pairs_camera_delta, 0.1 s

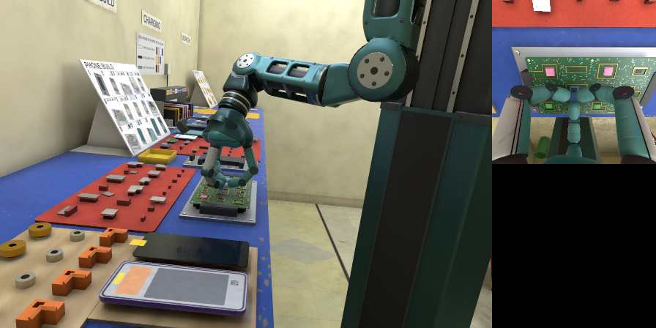R -45 48 695, -8 96 26, 53 -18 83, 12, tips 0 -16 136, 12 7 136, -12 7 136. Base. Camera 262, 9 -96 -25

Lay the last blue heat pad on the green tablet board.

position x=-6 y=+8 z=+3 rotation rx=+0.0 ry=+0.0 rz=+0.0 grip=-3 thumb thumb_x=+0 thumb_y=+1 thumb_z=-1 index index_x=-1 index_y=+0 index_z=+0 middle middle_x=+1 middle_y=+0 middle_z=+0 | base forward=+0 left=+0 turn_left=+0.0
